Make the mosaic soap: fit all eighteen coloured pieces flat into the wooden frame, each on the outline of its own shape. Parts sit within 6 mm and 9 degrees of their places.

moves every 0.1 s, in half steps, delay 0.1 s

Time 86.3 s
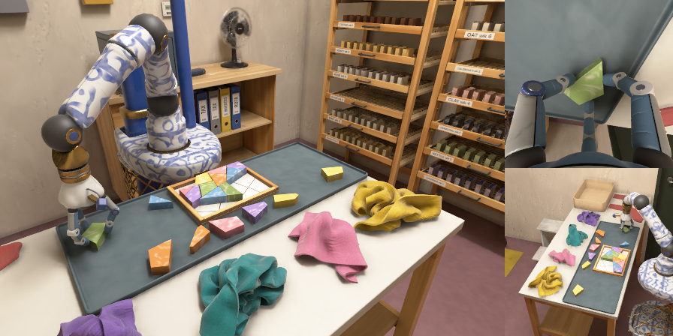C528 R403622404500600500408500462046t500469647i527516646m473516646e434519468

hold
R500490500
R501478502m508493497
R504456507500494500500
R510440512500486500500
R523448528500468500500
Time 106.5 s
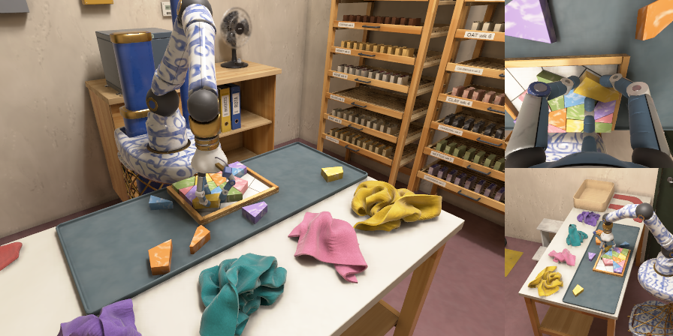C528 R471617434501600502400502491038t500474646i524514647m477515646e458508500

R498482488498490501500t500491500i507504500m492504500
R498476476498476501500i506503500m493503500
R494480453498454501500t500494500
R493490430499434498500m498500500
R491500411499418498500t500499500
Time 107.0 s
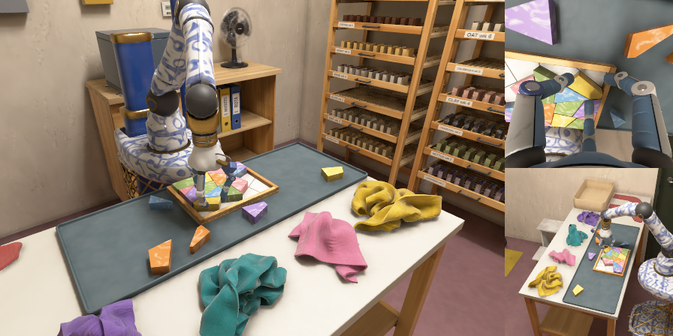C528 R470613422501600501413501452053t500466647i530518647m470518646e457510494

R490508407497412500500
R492514416497422500500
R493518433497436500500
R495514457497458500500
R498508478497480500500
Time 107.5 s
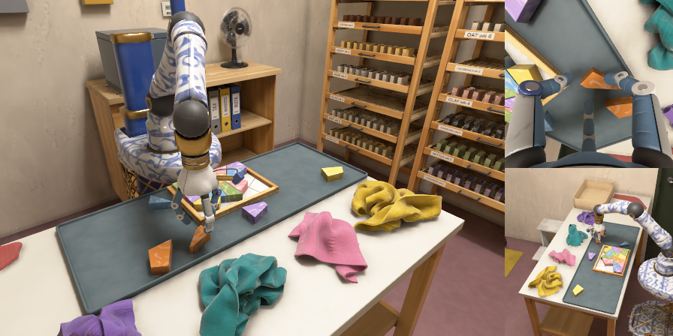C528 R468616405500600501452501412053t500465647i530518647m470517646e455520478

R499502493498492501500
hold
hold
hold
hold
R500512500t500505500i495496500m505497500
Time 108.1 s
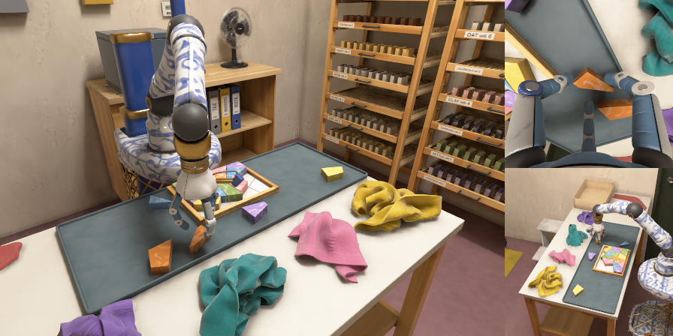C528 R468617404500600500455500411053t500465647i530518647m470517646e455520477

R500522500t500511500i490494500m510495500
R500524500t500512500i489494500m510494500
R498520501t500502499i496498498m503498499
R498514501t500505498i492495497m507496497
R500506500t500503500i498499500m503498500
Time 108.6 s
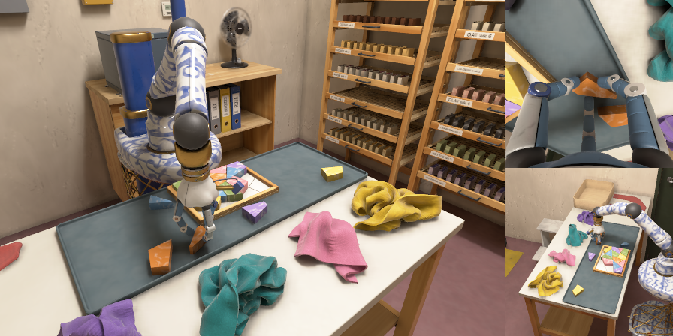C528 R468622404500600500455500411030t500476646i519511646m479512645e456522475

R501502502t500503500i497498500m503498500
Rt500505498i493496497m507496497
R500502500t500505498i492495496m509495496
hold
Ri493497497m508496497
hold
R500498500
R500490500i492497497
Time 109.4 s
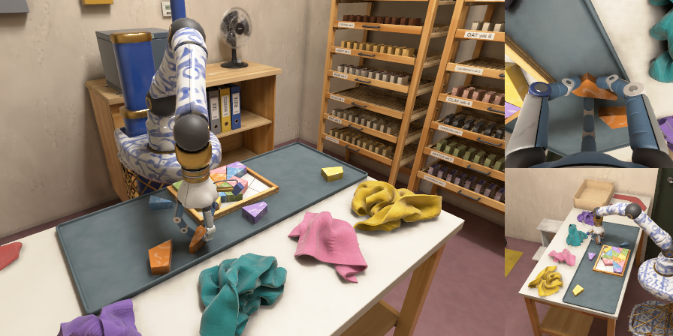C528 R468622404500600500455500411029t500477646i519510646m480511646e456522475

R500478500
R501456504500494500500
R502440509500484500500
R506448516500466500500
R509468526500446500500
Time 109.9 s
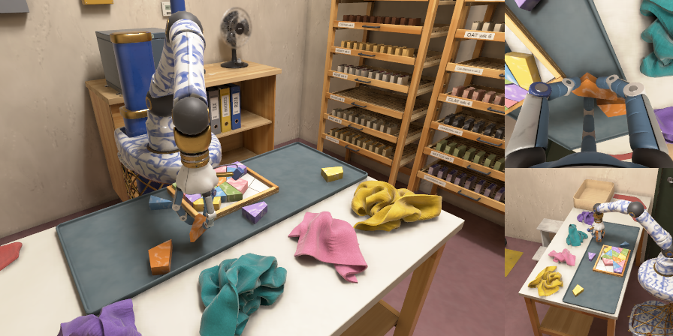C528 R469611406500600500473500404029t500477646i519510646m480511646e453517480

R512486537500426500500
R516494544500412500500
R517498546500408500500i492498497
R517500546501406502500
R516500544501406502500
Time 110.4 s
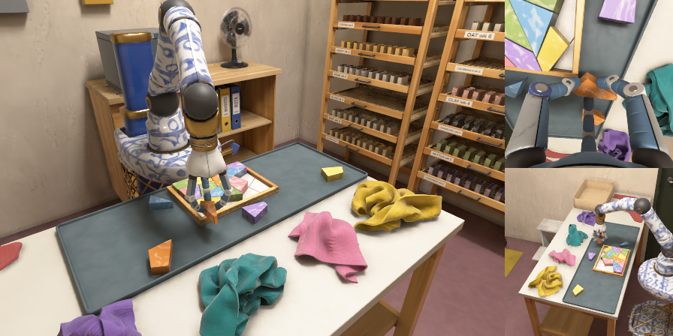C528 R473609417500600499545499411029t500478646i518511646m480511646e448510486

R517500546501406502500
R517498546500406500500
R516500547500406500500
R517504546501408502500
R516508544501412502500e494490515
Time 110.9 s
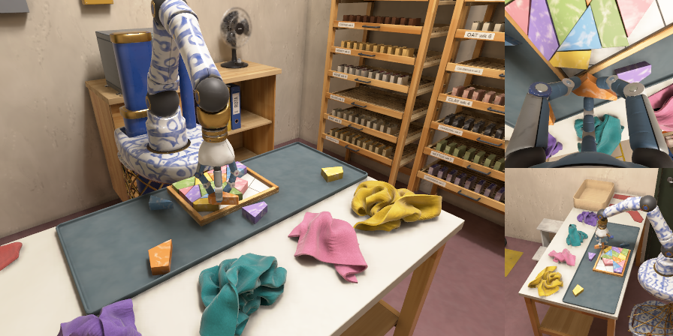C528 R478610431500600500599500487029t500478646i518511646m479511646e443505491

R514510538500422500500
R512510529502438499500
R507508518503462500500
R503506510501482502500
R501502504500494500500
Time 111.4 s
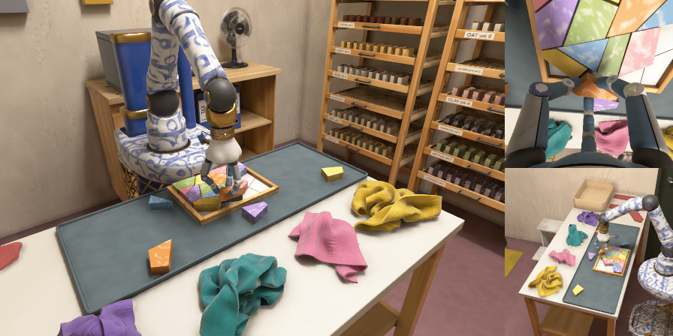C528 R480612436500600500596500527029t500478646i518511646m479511646e442504493

hold
R499500498500500500500
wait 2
Ri492498497m509497496
R502504499501498502500
R502508499
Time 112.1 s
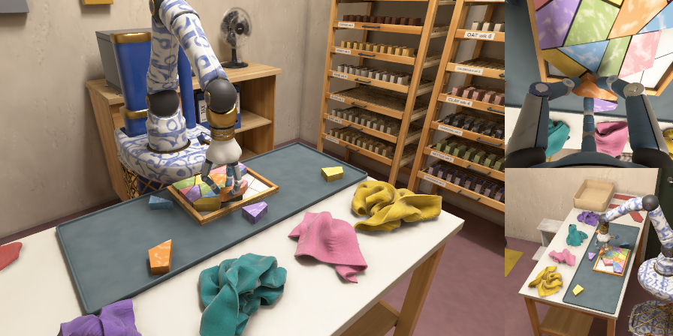C528 R480613436499600501596501529029t500478646i518511646m480512646e442505492

R502510499503498503500
R500508500
R497508500
R494506502
R494506505
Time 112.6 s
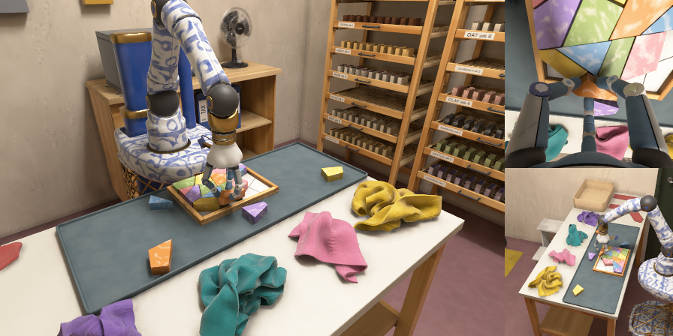C528 R480615437498600502596501529029t500478646i518511646m480512646e443506491

R495506504
R497508503
R498508501
R500504500
hold
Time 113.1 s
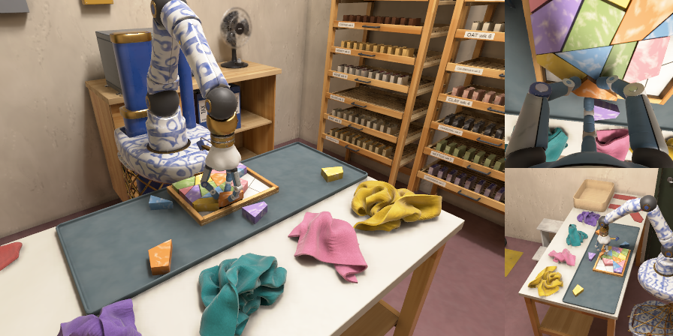C528 R479617437498600502596501529029t500478646i518511646m479512646e443506491

hold
R500500500t500502500i496499499m504498499
R500502500t500499500i499500500m501500500
Ri501500500m499500500
Rt500498500i501501500m499501500
R498496501t500498500i502501500m498501500
R497490500499502498500t500497500i503502500m498502500
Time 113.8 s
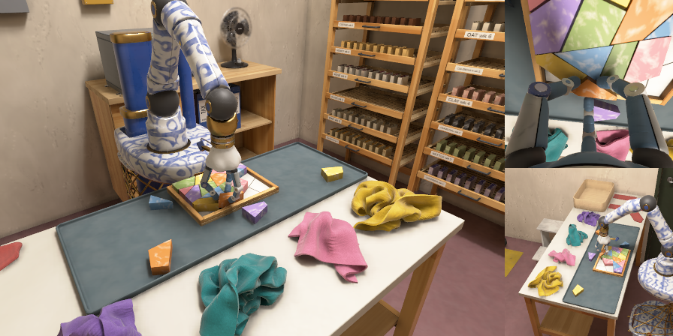C528 R479617437498600502596501529033t500476646i520512646m478513646e443506491

R487480500499504498500t500492500i508504500m494504500
R472476500500506500500m495503500
R443480501500510500500i506503500
R418488501500516500500t500498500m498501500
R398494502500522500500
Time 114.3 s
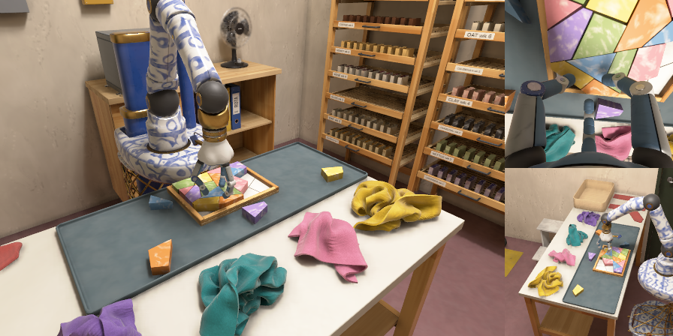C528 R467612437499600501598501521049t500468646i528516646m472516646e437502495

R386498501500526500500
R383506501500526500500
R385512503500524500500
R400516503498520501500
R423516502498516501500
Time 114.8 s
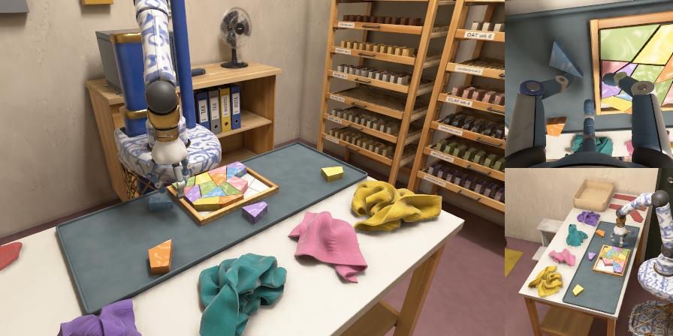C528 R437614438500600500600500499050t500467646i529517646m471517646e427499499

R452514501500510500500
R476508499
R492502499500502503500
R497500500
R500500500500500500500
